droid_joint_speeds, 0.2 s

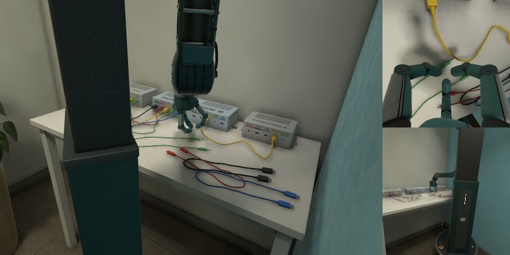R joints -72 0 85 -4 -51 155, 237 310 45, 30 -16 -94, 1 -99 17, 21, tips 0 -19 136, 16 9 136, -17 10 136. Torso joints 840. Base. Camera -135 -453 454, 39 82 -43, 91 -40 5

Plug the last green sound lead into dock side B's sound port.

[-0.01, 0.05, -0.35, -0.04, 0.29, 0.07, 0.86, 0.000, 0.000, 0.000, 0.000, 0.000, 0.000, 0.000, 0.000, 0.000, 0.000, 0.000, 0.000, 0.00]
